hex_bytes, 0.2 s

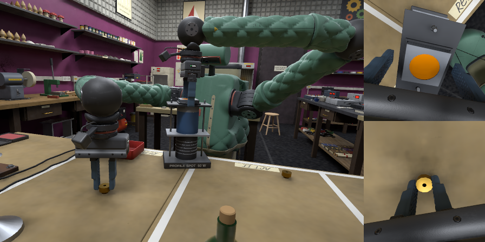R -175 256 481, 0 100 0, -100 0 -10, 24. L 24 70 694, 0 100 0, -12 -1 99, 96. Base. Camera 280, 1 19 98, 100 -4 0

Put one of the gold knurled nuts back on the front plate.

7E37F0700800800800D4F7FE803715800800800200800800800
